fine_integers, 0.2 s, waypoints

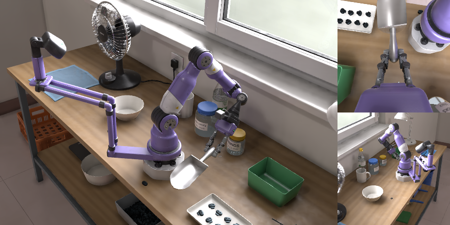R -6 -164 91, -56 45 -70, 57 82 7, 21. Camera -1056 -85 924, 84 6 -55, 8 -100 2
-588,-16373,9075,-6803,-22764,-3786,2105

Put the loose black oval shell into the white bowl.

40,-16502,10375,-6774,-22676,-3832,0
